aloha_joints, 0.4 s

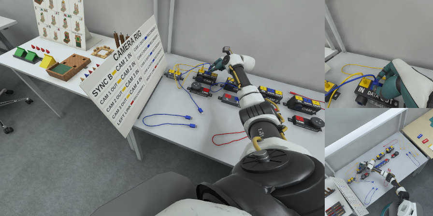R joints 31 51 57 58 -45 32, 560 -645 870, 48 37 -80, 64 -77 2, 4, tips 16 33 124, 17 59 126, 7 45 62, -10 43 55, -22 42 50. Torso joints 311. Base. Head -29 50. Camera 87 -42 1403, 52 -31 -80, -48 -88 3
[0.547, 0.887, 0.986, 1.007, -0.782, 0.556, 0.04, 0.016, 0.033, 0.124, 0.017, 0.059, 0.126, 0.007, 0.045, 0.062, -0.010, 0.043, 0.055, -0.022, 0.042, 0.050, 0.311, 0.000, 0.000, 0.000, -0.499, 0.867]

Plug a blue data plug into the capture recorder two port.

[0.548, 0.882, 0.979, 1.006, -0.782, 0.552, 0.00, 0.019, 0.060, 0.113, 0.021, 0.032, 0.113, 0.007, 0.045, 0.062, -0.010, 0.043, 0.056, -0.022, 0.042, 0.050, 0.311, 0.000, 0.000, 0.000, -0.500, 0.867]
